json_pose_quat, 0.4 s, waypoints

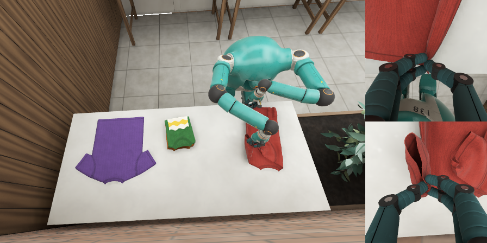R 581 -115 923, 1 -4 -100, 14 99 -3, 0, tips 0 -5 143, 12 7 145, -12 8 145. L 288 -51 853, 0 -7 -100, -1 -100 7, 0, tips 0 5 143, 12 -6 145, -12 -6 146. Base. Camera 904 -509 1963, -43 -1 -90, 6 100 -4
{"right": {"position": [0.581, -0.115, 0.923], "rotation": [0.004, 0.068, 0.998, -0.018], "gripper": 0.000, "thumb": [0.000, -0.005, 0.143], "index": [0.012, 0.007, 0.145], "middle": [-0.012, 0.008, 0.145]}, "left": {"position": [0.288, -0.051, 0.853], "rotation": [0.034, 0.999, -0.006, 0.000], "gripper": 0.000, "thumb": [0.000, 0.005, 0.143], "index": [0.012, -0.006, 0.145], "middle": [-0.012, -0.006, 0.146]}, "base": [0.000, 0.000, 0.000]}

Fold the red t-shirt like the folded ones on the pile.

{"right": {"position": [0.585, -0.086, 0.939], "rotation": [0.007, 0.068, 0.997, -0.025], "thumb": [0.000, 0.002, 0.140], "index": [0.012, 0.001, 0.142], "middle": [-0.012, 0.002, 0.142]}, "left": {"position": [0.289, -0.040, 0.858], "rotation": [0.043, 0.999, -0.006, 0.000], "thumb": [0.000, -0.003, 0.140], "index": [0.012, 0.001, 0.142], "middle": [-0.012, 0.002, 0.142]}}
